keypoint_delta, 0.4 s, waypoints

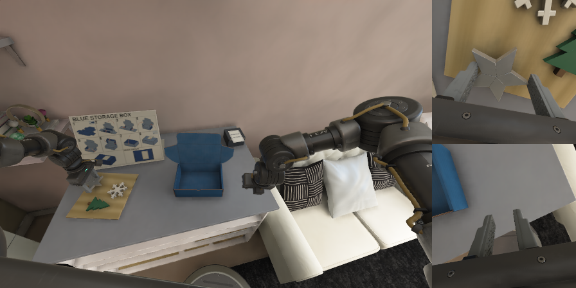R 180 581 343, -1 95 32, 100 2 -3, 28. L -577 695 407, 0 100 0, 9 0 -100, 71. Base. Head 6 45. Camera 742, 3 70 72, 100 -5 0

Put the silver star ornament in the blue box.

R498500500497499501497500501 L637464509500499506502500491 B500500500
